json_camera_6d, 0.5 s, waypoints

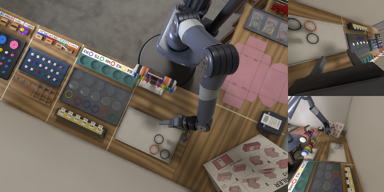R 122 159 937, -70 16 70, -71 -30 -64, 72. Base. Camera 1108, -1 -7 -100
{"arm": {"position": [0.122, 0.159, 0.937], "rotation": [-0.110, 0.941, -0.319, -0.710, -0.299, -0.638], "gripper": 0.072}, "base": [0.000, 0.000, 0.000]}

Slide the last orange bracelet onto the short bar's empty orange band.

{"arm": {"position": [0.093, 0.262, 0.980], "rotation": [-0.437, 0.672, -0.598, -0.675, -0.684, -0.275], "gripper": 0.072}, "base": [0.000, 0.000, 0.000]}
